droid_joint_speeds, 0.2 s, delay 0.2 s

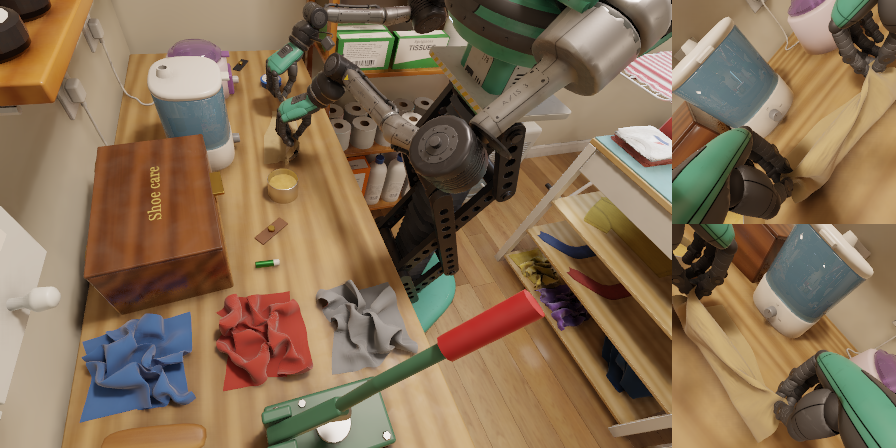R joints -17 33 5 111 41 -57 -14, 387 -308 71, -1 -1 -100, 94 33 -1, 0, tips 16 46 121, 21 57 126, 4 54 124, -12 50 122, -28 52 109. L joints 41 12 -82 93 9 -71 66, 384 -113 73, 0 0 -100, -95 32 0, 0, tips 14 -46 121, 20 -57 126, 4 -54 124, -12 -51 122, -28 -53 109. Torso joints 440. Base. Camera 492 596 614, -21 -59 -78, -97 22 10

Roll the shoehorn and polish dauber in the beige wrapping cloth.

[-0.01, 0.00, 0.00, 0.01, -0.01, 0.00, 0.01, 1.00, 0.000, 0.000, 0.000, 0.000, 0.000, 0.000, 0.000, 0.000, 0.000, 0.000, 0.000, 0.000, 0.000, 0.000, 0.000, 0.00, 0.00, 0.00, 0.01, 0.00, 0.00, 0.00, 1.00, 0.000, 0.000, 0.000, 0.000, 0.000, 0.000, 0.000, 0.000, 0.000, 0.000, 0.000, 0.000, 0.000, 0.000, 0.000, 0.000, 0.000, 0.000, 0.00]
